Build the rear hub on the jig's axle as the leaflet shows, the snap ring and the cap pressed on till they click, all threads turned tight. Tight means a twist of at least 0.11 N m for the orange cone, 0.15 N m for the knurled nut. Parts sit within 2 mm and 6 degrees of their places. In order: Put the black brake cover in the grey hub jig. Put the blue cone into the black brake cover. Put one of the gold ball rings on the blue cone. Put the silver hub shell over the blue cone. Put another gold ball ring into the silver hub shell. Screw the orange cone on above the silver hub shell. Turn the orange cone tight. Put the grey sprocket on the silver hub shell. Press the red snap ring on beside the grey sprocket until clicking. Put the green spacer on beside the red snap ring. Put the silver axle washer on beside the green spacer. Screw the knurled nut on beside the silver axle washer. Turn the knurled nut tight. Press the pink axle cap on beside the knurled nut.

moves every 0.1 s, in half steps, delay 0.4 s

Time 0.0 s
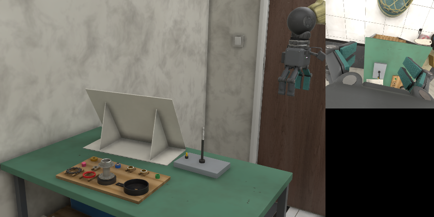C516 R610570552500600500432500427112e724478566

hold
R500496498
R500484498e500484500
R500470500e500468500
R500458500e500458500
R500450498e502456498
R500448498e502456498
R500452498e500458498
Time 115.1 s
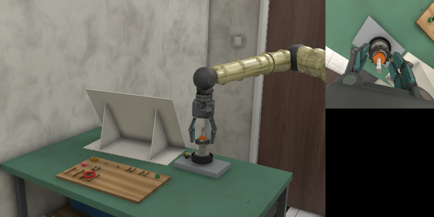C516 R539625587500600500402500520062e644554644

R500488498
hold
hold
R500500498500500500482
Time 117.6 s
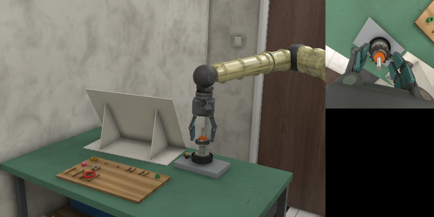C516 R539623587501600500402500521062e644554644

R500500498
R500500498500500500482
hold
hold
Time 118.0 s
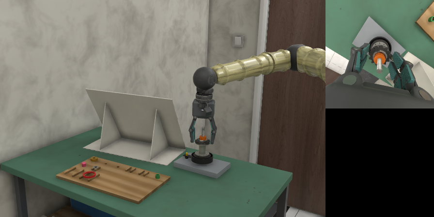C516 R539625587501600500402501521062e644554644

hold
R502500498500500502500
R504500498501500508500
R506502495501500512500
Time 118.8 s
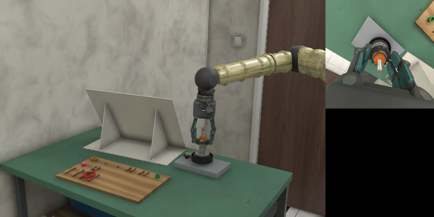C516 R540625587497600501402497521053e646556644

R507502505
R503502508
R497502506502500496500
R490502503
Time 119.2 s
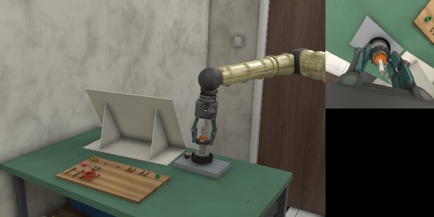C516 R540625587493600501403493521053e649558643

R485502494
R483502490
R486502502
R491502511498500502500
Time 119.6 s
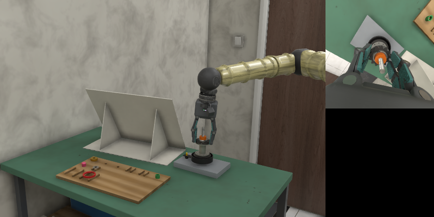C516 R540625587494600501402494521053e649559643

R488502501
R485500492
R488500501
R489500511
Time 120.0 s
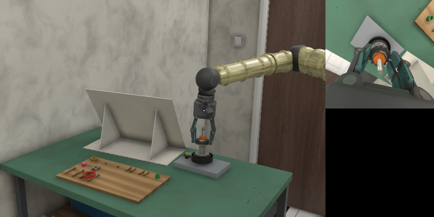C516 R539625587497600501402497521053e646555644

R487500507
R484500502502500502500
R482502500500500498500
R482502500500500496500
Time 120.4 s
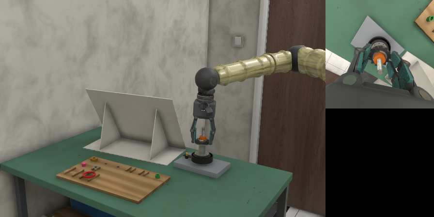C516 R539625587497600500402497521053e645555644

R484504502
R484506502
R490506501
R494506501
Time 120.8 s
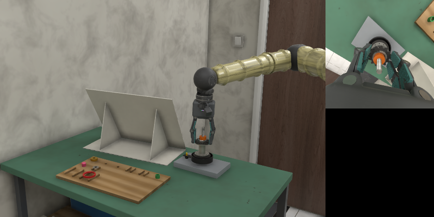C516 R539625587500600500402500521053e644554644

R500506498
R502506498
R502502498
R500500498500500500511
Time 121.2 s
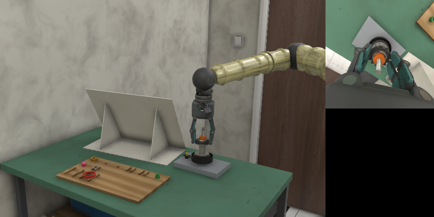C516 R539625587501600500402501520053e643553644

hold
R500500500
hold
R500498498
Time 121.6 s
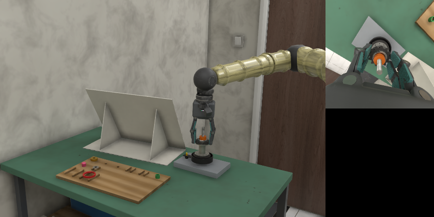C516 R539625587500600501402500521053e645555644

hold
hold
hold
R500486500
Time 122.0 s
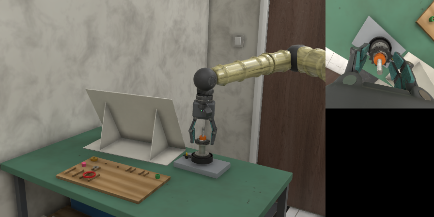C516 R540625587500600500402500521064e645555644

R500468500
R500440496
R499420492500502500500
R487424477
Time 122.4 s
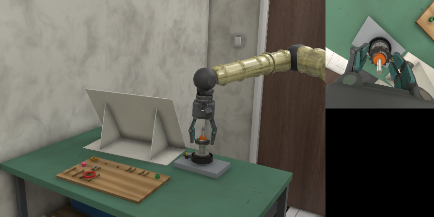C516 R539625587500600500402500521064e644554644

R475446458500504498500
R458476432500506498500
R446502413500508498500
R441514404500508500500
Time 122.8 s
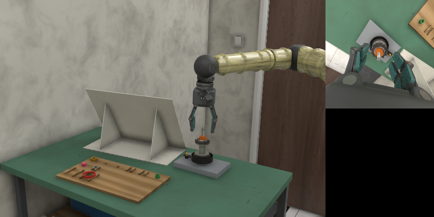C516 R539611586499600500402499522064e645554644

R441520402498510500500
R434524411498510500494
R421528424498510502500
R404532448498510502500
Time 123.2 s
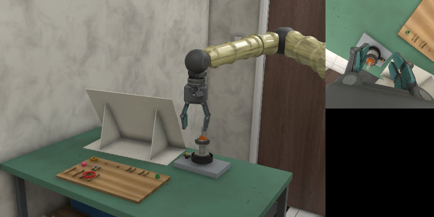C516 R529607571501600501403500526064e628536642

R389534478498510500500e400480447
R377534499498510502500e408498450
R373536512498510502500e414506451
R373536516498510502500e418510449
